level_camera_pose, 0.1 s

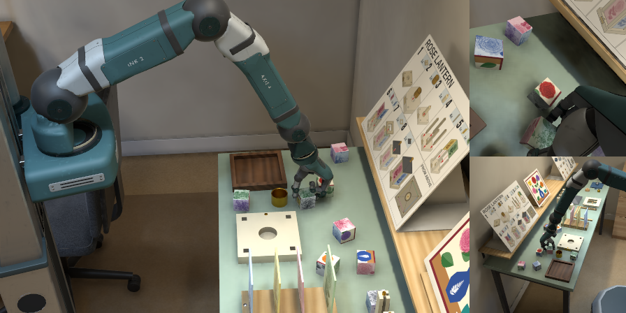R 140 1097 1270, -32 95 -3, 94 32 14, 25, tips 16 18 124, 15 74 125, 6 44 74. Base. Camera 1129, -2 60 80, 100 4 0
R535774568468595497594532514025t500500500i500500500m500500500 B500500500

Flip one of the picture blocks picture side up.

R535774567468595501594532508010t500505499i500496499m500500498
